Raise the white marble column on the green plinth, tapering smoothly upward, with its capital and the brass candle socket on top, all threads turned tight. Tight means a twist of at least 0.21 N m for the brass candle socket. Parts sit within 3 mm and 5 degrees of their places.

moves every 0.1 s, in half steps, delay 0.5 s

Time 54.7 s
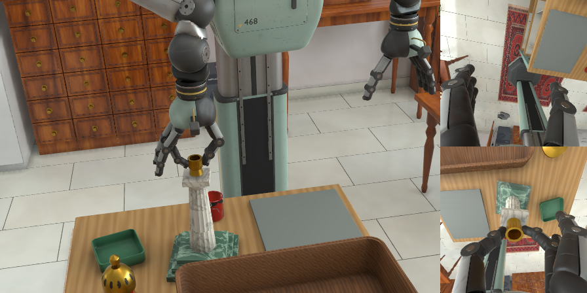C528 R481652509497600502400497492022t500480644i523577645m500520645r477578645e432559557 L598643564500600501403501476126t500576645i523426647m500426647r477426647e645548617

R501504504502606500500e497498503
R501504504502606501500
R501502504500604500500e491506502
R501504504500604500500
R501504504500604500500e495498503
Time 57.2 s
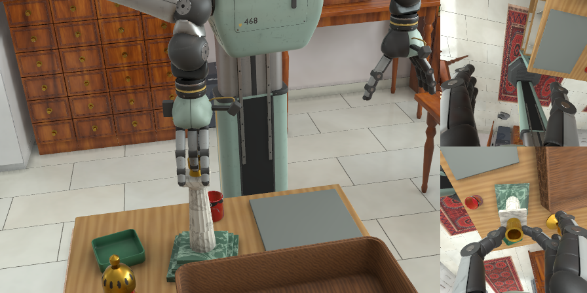C528 R481652509497600498492497400022t500480644i523577645m500520645r477578645e427565557 L598643564500600501403501476126t500576645i523426647m500426647r477426647e645548617

R498502499500496500500t500521491m500466483
R498504501501494498500t500508497m500486495
R498504499501492496500t500499500m500500501e501492502
R498504499501488496500m500501500
hold
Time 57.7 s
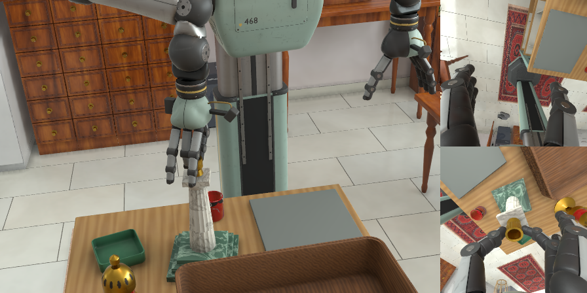C528 R481652509497600499468498405022t500480644i523577645m500520645r477578645e427568555 L598642564500600501403501476126t500576645i523426647m500426647r477426647e645548617

Rt500501500m500501500
Rt500499500m500502500
Rt500495500i500507497m500505500r500507496
Rt500493500i500516491m500505500r500514492
R499500502500492500500t500493500i500517491r500517490e506488502
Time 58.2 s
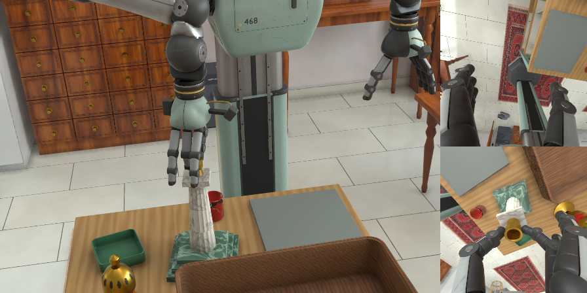C528 R481652509499600499473499404027t500477644i523577645m500522646r477578645e426567556 L598643564500600501403501476126t500576645i523426647m500426647r477426647e645548617

R499500504501472498500t500496501i500515490m500502501r500513491e511472505
R501500504500448500500t500499501i500511492r500512491
R501500504500422500500i500507494e512480503
R501502502500404500500t500501500i500505496r500506495
R499500502500398500500
R499502502500396500500e510482503
